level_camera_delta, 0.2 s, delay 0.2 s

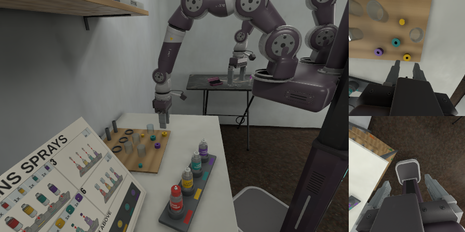R 336 266 975, 0 100 0, 80 0 60, 94. L -56 389 717, 0 100 0, 26 0 97, 37. Base. Camera 1284, -1 44 90, 100 3 0

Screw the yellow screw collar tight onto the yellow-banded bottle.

R500500499500500500500 L499503503500501500500 B500500500
